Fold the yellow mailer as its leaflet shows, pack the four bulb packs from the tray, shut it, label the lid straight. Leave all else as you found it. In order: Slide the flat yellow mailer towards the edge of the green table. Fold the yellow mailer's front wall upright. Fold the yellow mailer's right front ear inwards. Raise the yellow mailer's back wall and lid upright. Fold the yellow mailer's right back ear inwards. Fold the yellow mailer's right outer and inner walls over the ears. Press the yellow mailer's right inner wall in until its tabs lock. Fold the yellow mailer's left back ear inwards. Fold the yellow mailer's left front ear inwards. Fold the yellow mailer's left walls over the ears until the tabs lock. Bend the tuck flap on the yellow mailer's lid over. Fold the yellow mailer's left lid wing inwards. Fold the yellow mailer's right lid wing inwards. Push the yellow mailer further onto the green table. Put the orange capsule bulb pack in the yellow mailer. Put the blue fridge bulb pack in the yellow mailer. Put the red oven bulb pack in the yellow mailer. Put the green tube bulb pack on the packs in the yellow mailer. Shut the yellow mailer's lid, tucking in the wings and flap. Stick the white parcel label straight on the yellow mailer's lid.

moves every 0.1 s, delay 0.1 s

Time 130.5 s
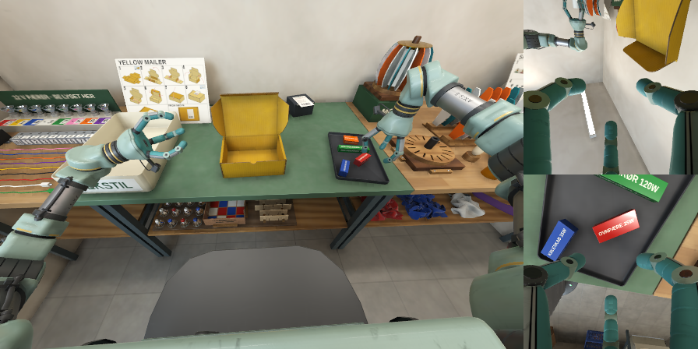C548 R603601371500600500597500474070t500457647i537522647m463522646e616549301 L437570357591484537477555580070t500543647i537479647m463479646e372596268

Le486471502
hold
Le495487503
hold
hold
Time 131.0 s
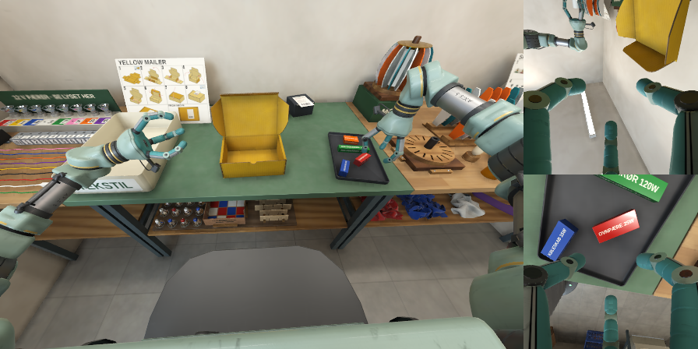C548 R603601371500600500597500474070t500457647i537522647m463522646e616549301 L437570358591484537477555580070t500543647i537479647m463479646e366586267

hold
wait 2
B505500500
B514500500
B525500500
B535500499
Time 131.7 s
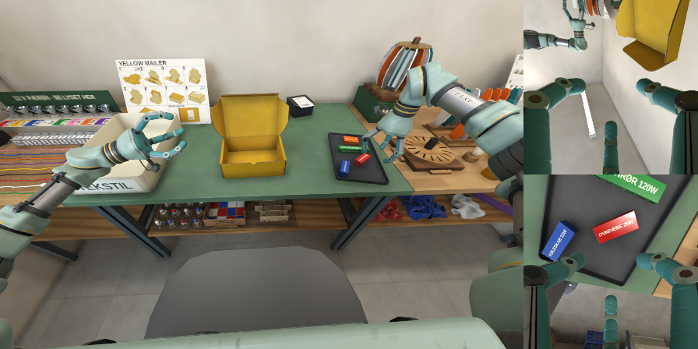C547 R603600371500600500597500474070t500457647i537522647m463522646e616549303 L437570358591484537476554580070t500543647i537479647m463479646e366586269

B544500499
B550500499
B552500500
B552500499
B550500499
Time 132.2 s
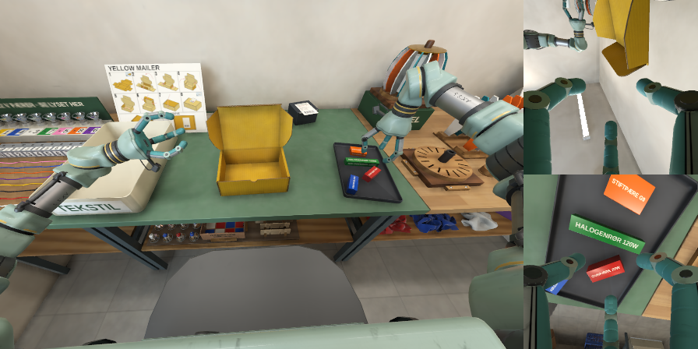C548 R603601371500600500597500474070t500457647i537522647m463522646e616549302 L437571358591485537476555580070t500543647i537479647m463479646e366585267

B545500499
B538500500
B528500500
B518500500
hold
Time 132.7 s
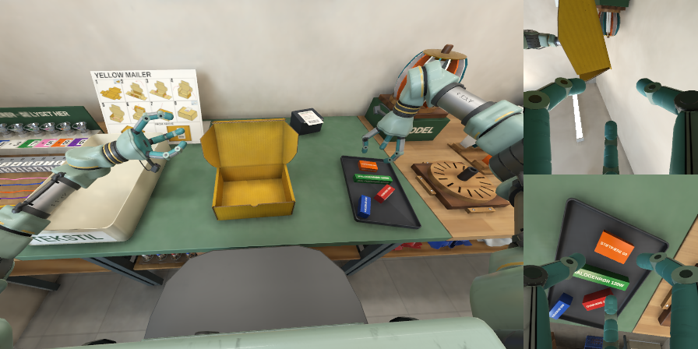C548 R603601370500600500597500474070t500457647i537522647m463522646e617549300 L437571357591485537477555580070t500543647i537479647m463479646e366585265

hold
hold
hold
hold
hold
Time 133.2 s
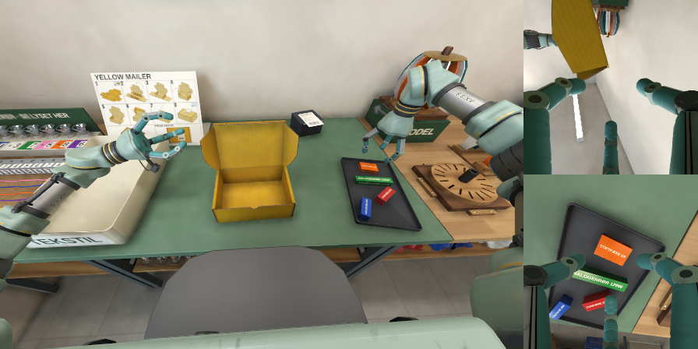C548 R603601371500600500597500474070t500457647i537522647m463522646e616549302 L437570357591484537476555580070t500543647i537479647m463479646e366585268

hold
hold
hold
hold
hold
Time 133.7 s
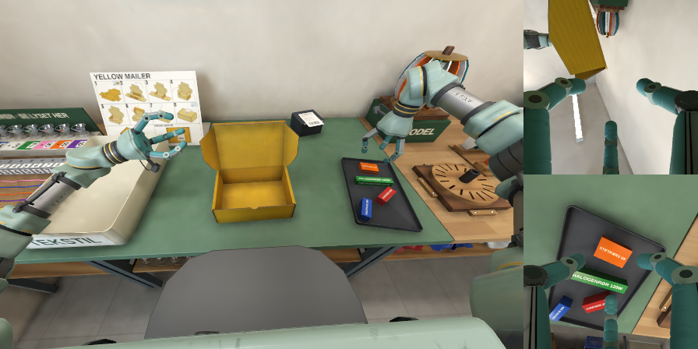C548 R603601371500600500597500474070t500457647i537522647m463522646e616549301 L437570357591484537476555580070t500543647i537479647m463479646e366585267

hold
R500511498500498500500t500501499i499499499m500499500
R499523497500497500500t500506499i493496499m506496499
R499534497500495500500t500503500i497498500m502498500
R499537497500495500500t500505499i493496499m507496499
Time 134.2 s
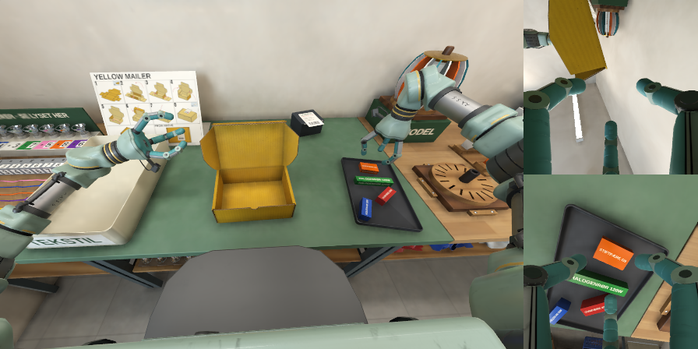C548 R603605371500600500597500476063t500460646i534520646m466520646e616550301 L437570358591484537476555580070t500543647i537479647m463479646e366585267

R500534498t500499500i501500500m499501500
R500529498
R500525498m497502501
R500522498m499501501
R500516499
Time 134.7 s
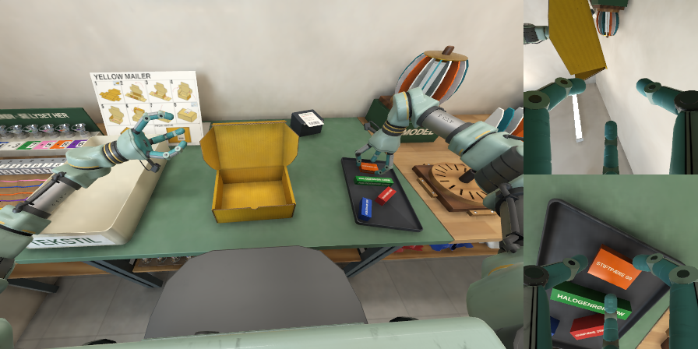C548 R603618370500600500598500480063t500460646i534519646m466520646e617557301 L437570357591485537476555580070t500543647i537479647m463479646e366585267

hold
hold
hold
hold
Rt500503500i497498500m504498500
Rt500511500i490494500m510494500
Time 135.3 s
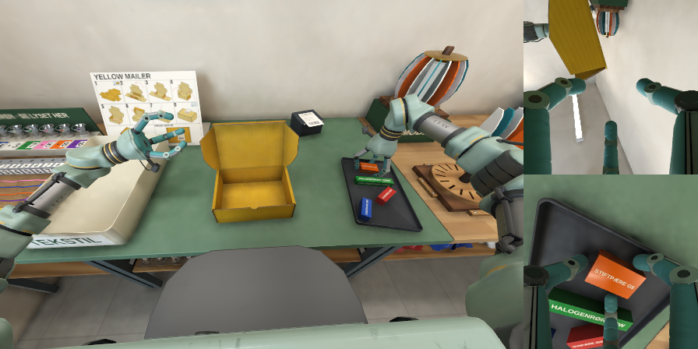C548 R603621370500600500598500479063t500460646i534519646m466520647e616560301 L437570357591485537476555580070t500543647i537479647m463479646e366585267

Rt500511500
Rt500502500i497499500m503498499
Rt500504499i493496498m507496498
Rt500507498i489494496m511493496
Rt500508498
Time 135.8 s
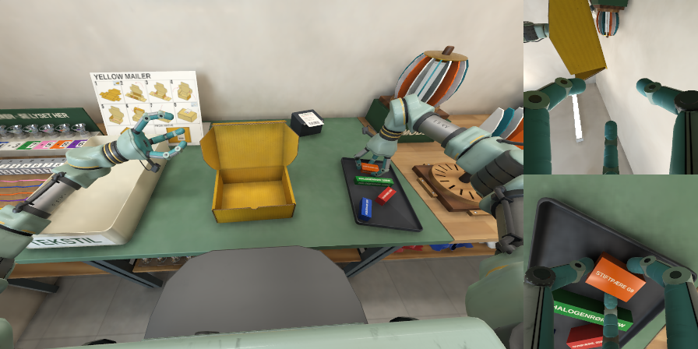C548 R603621370500600500598500479045t500469646i526515646m474515646e616560301 L437570358591485537476555580070t500543647i537479647m463479646e366585267

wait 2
R500485498
R498470498
R491451496501502500500
R479441492500506500500
R459443484500512500500
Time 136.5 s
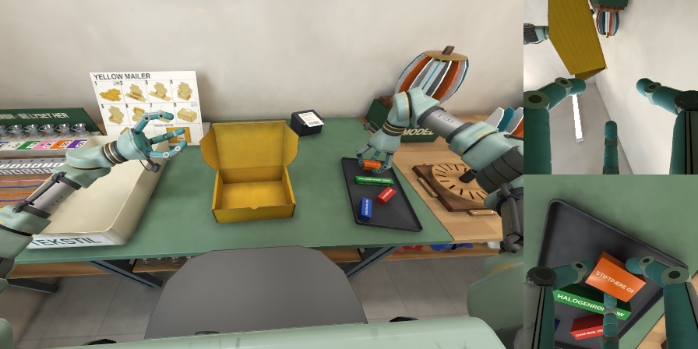C548 R602615370500600500598500479043t500470646i526514646m474514646e617556300 L437570357591485537476555580070t500543647i537479647m463479646e366585267

R441451476500518500500
R427461469500522500500m510496497
R423467465500523500500e489497511
R422474459500524500500
R424480453499524501500
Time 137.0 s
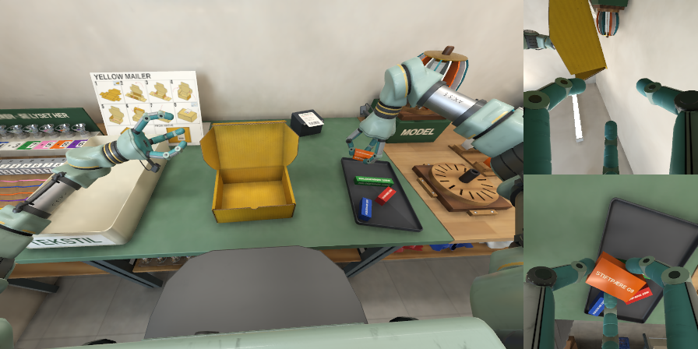C548 R581596362501600501591500458043t500470646i526514646m475514646e616549301 L437570358591484537476555580070t500543647i537479647m463479646e366585267

R426487446499524501500
R428491442499523501500
R428494439500523501500e473509522
R428496439500523501500e466509526
R427498444499524500500e454506532
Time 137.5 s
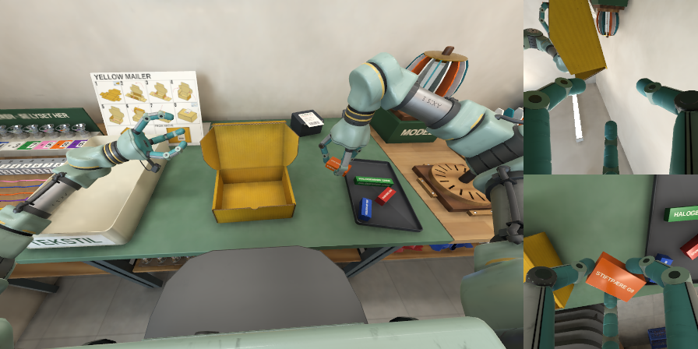C548 R552591342500600501574500432043t500470646i526514646m475514646e610551308 L437571358591484537476555580070t500543647i537479647m463479646e366585267

R424499452499525500500e442506536
R420501467499528500500e430503538
R416502482500531501500e424499535
R413505497500533501500e417500531
R414508507500534501500e418500524
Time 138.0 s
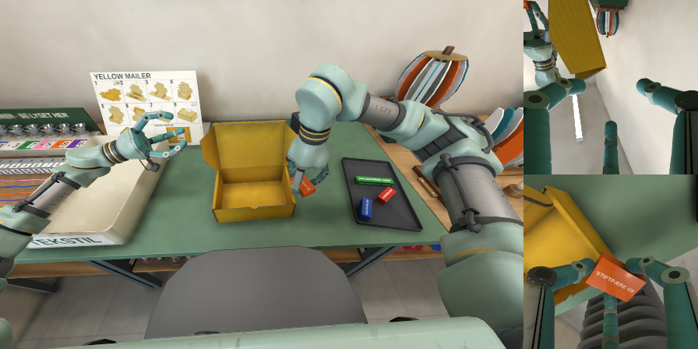C548 R522591326501600500546500411043t500470646i526514646m475514646e588552321 L437570358591484537476555580070t500543647i537479647m463479646e366585267

R425518514500530501500e429507516
R440530517500524501500
R462545519500516501500
R480557518
R493558516
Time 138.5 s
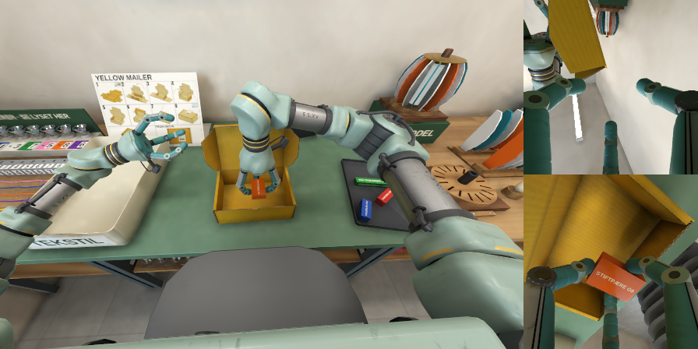C548 R494601331500600500511500401043t500470646i526514646m475514646e562557328 L438572358591484537477555580070t500543647i537479647m463479646e367586267

R498552511
R500541506
R500530502
R501518500
hold
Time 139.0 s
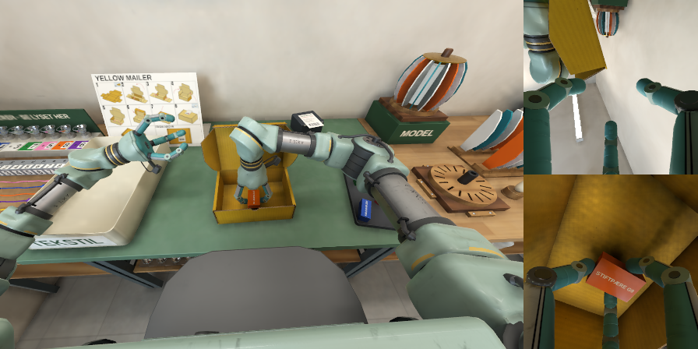C548 R491620335500600499508499400043t500470646i526514646m475514646e560570326 L438572357591484537476555580070t500543647i537479647m463479646e367586267

hold
Ri490496497m511496496
hold
hold
hold
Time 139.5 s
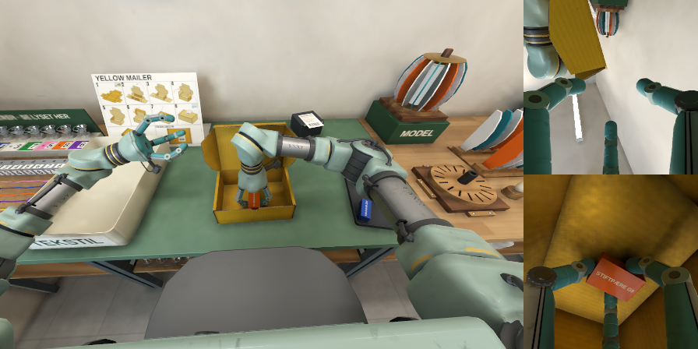C548 R491623336500600500508500400043t500470646i526514646m475515646e561572326 L438572357591484537476555580070t500543647i537479647m463479646e367586267

hold
R502498500
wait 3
Rt500505498i492497497m508497497
Rt500502499i497499499m503499499
Rt500499500i501500500m499500500
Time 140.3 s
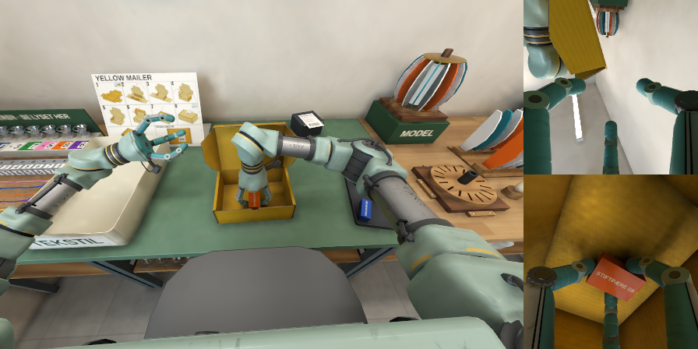C548 R492623336500600500508500400043t500470646i526515646m475515646e561572326 L438572357591484537476555580070t500543647i537479647m463479646e367586267

Rt500497500i502501500m498501500
Rt500496500i503502500m497501500
Rt500496500i503502500m497502500
Rt500496500i504503500m495503500
hold
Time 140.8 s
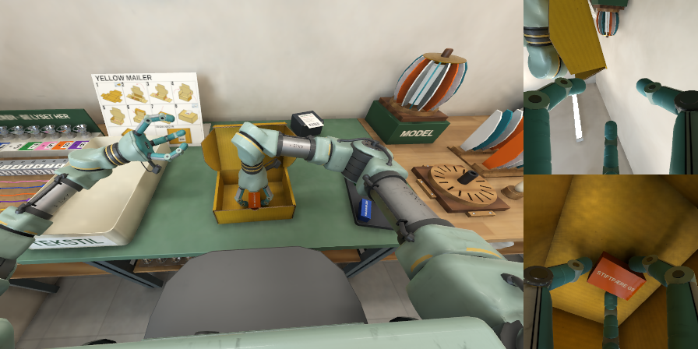C548 R492623336500600500508500400052t500465646i530517646m471517646e561572326 L438572357591484537476555580070t500543647i537479647m463479646e367586267

Rt500498500
hold
R501496499
R501484498
R501467497
R502446491
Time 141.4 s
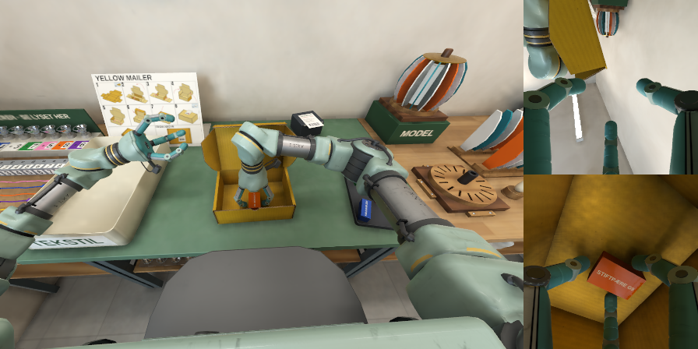C548 R492622336500600500508500400058t500463646i533518646m468519646e561571326 L438572357591484537476555580070t500543647i537479647m463479646e367586267

R506433484501499500500
R519433478500495500500
R535442476500490500500
R557460477500484500500e552474492
R573476480500479500500e569483485
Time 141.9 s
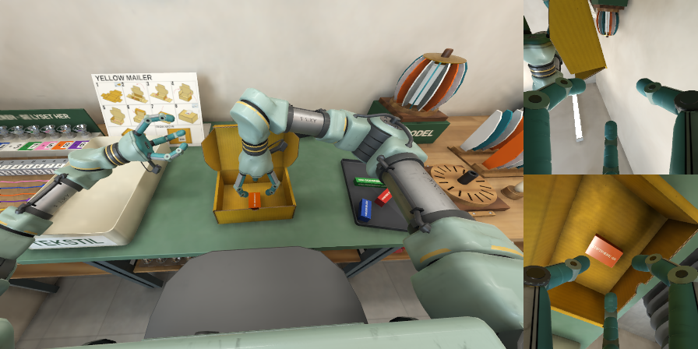C548 R496600330500600500512500401059t500463646i533518646m468519646e565556327 L438572357591484537477555580070t500543647i537479647m463479646e367586267

R585489485500475499500e582490476
R589494491499474499500e584491468
R591497496499473499500
R591499500499473499500
R591502503500472500500
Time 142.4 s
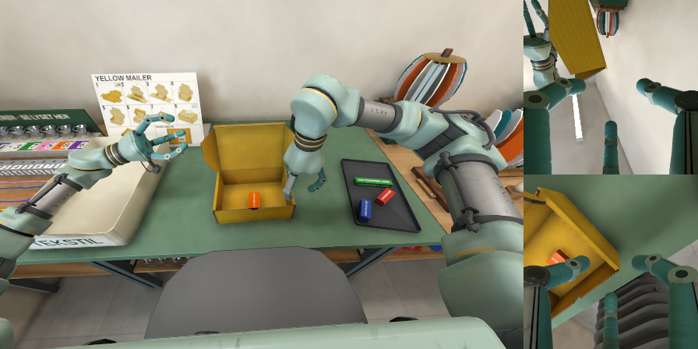C548 R526594325500600500542500409059t500463646i533518646m468519646e594551318 L437572357591484537476555580070t500543647i537479647m463479646e367586267

R591504504500471500500
R591507502500470500500
R591510499500468500500
R590513496500467500500
R585515494500467500500
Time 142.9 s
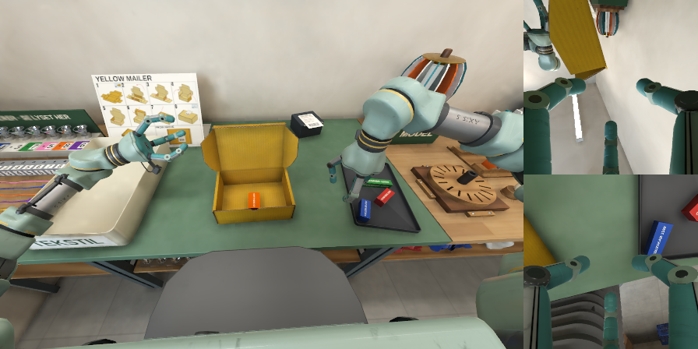C548 R561596327500600500573500432059t500463646i533518646m468519646e623547294 L437572358591484537476555580070t500543647i537479647m463479646e366586267

R562511495500476499500
R536506496
R514502498501494499500
R503500499
hold
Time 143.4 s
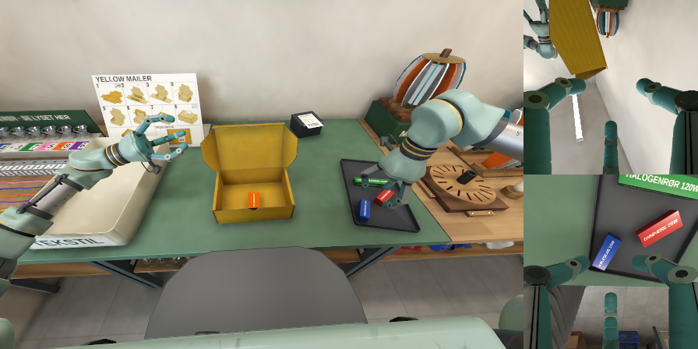C548 R584601325500600500590500456059t500463646i533518646m468519646e634548276 L437572358591485537476555580070t500543647i537479647m463479646e366586267

hold
R501510498500499500500t500501500i498499500m502499500e499509502 Le500505502
R502522498t500505500i493496499m507496499
R503534498t500501500i498499500m502499500
R503536498500499500500t500499501i501501501m499500501
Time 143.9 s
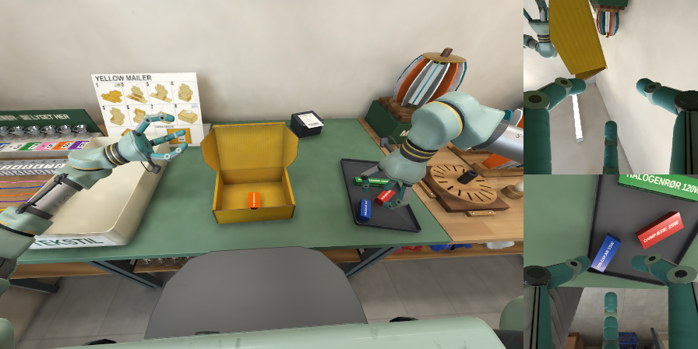C548 R584602325500600500590500457055t500464646i531517646m470518646e634549276 L437571358591485537476555580070t500543647i537479647m463479646e366586267

R503533498i503502501
R501529498
R500525499m499501500
R500522499
R500516499
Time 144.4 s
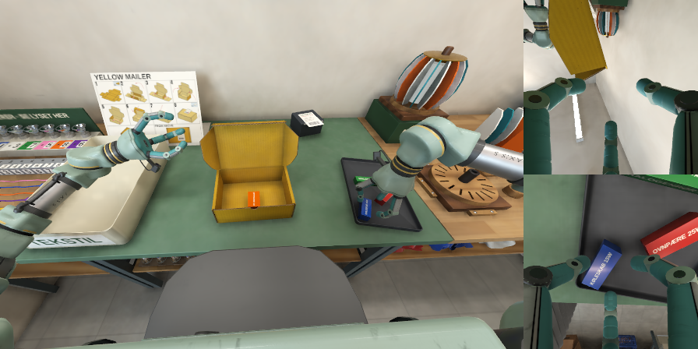C548 R585614325500600500591500458056t500463647i531518647m469518647e635553275 L437571358591485537476555580070t500543647i537479647m463479646e366586267

hold
hold
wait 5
R499499499
hold
hold
